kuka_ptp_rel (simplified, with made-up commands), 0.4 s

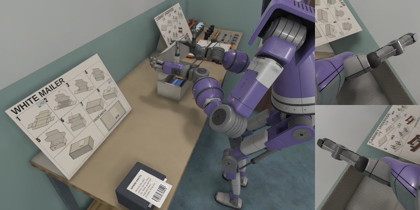R joints 15 7 -21 121 -45 -25 136, 510 -65 992, 75 66 5, 66 -75 0, 82, tips 123 19 42, 21 116 119, 4 116 124, -13 115 119. L joints 40 41 -54 120 126 49 -1, 518 71 992, 69 -73 5, -73 -69 0, 83, tips 123 -19 41, 21 -116 119, 4 -117 124, -13 -115 119. Torso joints 444. Base. Camera 139 931 1455, 34 -70 -63, -90 -43 -1

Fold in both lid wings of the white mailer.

R: PTP_REL {A1 -6.42, A2 0.68, A3 1.16, A4 2.01, A5 -1.45, A6 5.28, A7 1.20}
R: GRIP(67.3)
R: SET_index({index_x 0.4, index_y 2.8, index_z -1.0})
L: PTP_REL {A1 -4.79, A2 2.86, A3 -0.61, A4 2.25, A5 -5.17, A6 -1.31, A7 3.69}
L: GRIP(68.0)
L: SET_index({index_x 0.9, index_y -4.5, index_z -2.2})
